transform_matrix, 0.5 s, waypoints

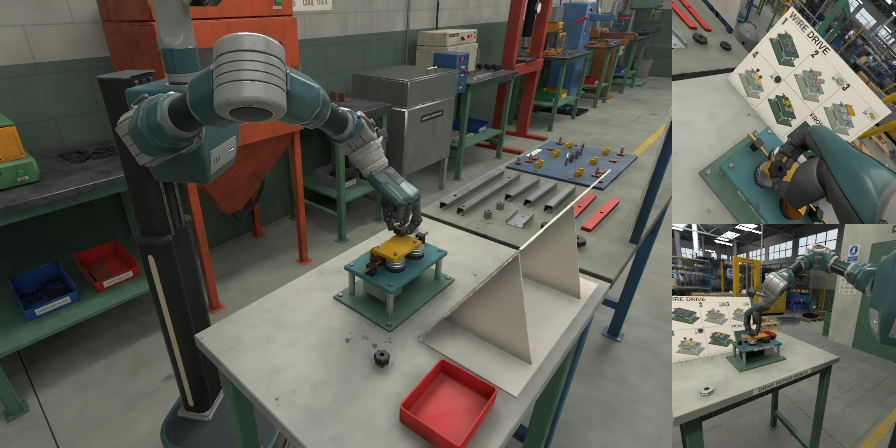R 541 -60 142, -2 0 -100, 96 -29 -2, 18, tips 14 30 124, 25 65 126, 5 61 125, -10 40 61, -21 40 55. Base. Camera 585 -859 566, -20 86 -46, 98 21 -3
matrix: 0.293 0.956 -0.022 0.541 0.956 -0.293 0.005 -0.060 -0.002 -0.022 -1.000 0.142; gripper: 0.018; thumb: 0.014 0.030 0.124; index: 0.025 0.065 0.126; middle: 0.005 0.061 0.125; ring: -0.010 0.040 0.061; little: -0.021 0.040 0.055
base: 0.000 0.000 0.000

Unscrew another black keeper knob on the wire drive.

matrix: -0.551 0.834 -0.019 0.539 0.834 0.551 0.007 -0.057 0.017 -0.012 -1.000 0.143; gripper: 0.003; thumb: 0.017 0.045 0.120; index: 0.022 0.050 0.121; middle: 0.005 0.054 0.122; ring: -0.010 0.041 0.057; little: -0.021 0.041 0.052
base: 0.000 0.000 0.001
